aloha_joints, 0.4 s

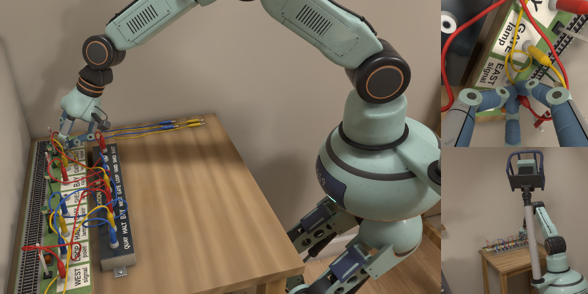R joints 16 38 77 21 28 -31, 670 -162 67, 48 -1 -88, 88 0 48, 0, tips 0 -4 142, 10 2 145, -9 2 145. Torso joints 193. Base. Camera 557 744 612, -24 -80 -55, -96 29 0
[0.276, 0.671, 1.342, 0.363, 0.488, -0.540, 0.00, 0.000, -0.004, 0.142, 0.010, 0.002, 0.145, -0.009, 0.002, 0.145, 0.193, 0.000, 0.000, 0.000]

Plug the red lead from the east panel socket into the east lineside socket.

[0.275, 0.686, 1.336, 0.365, 0.481, -0.543, 0.00, 0.000, -0.005, 0.143, 0.001, 0.000, 0.140, 0.000, 0.000, 0.140, 0.193, 0.000, 0.000, 0.000]
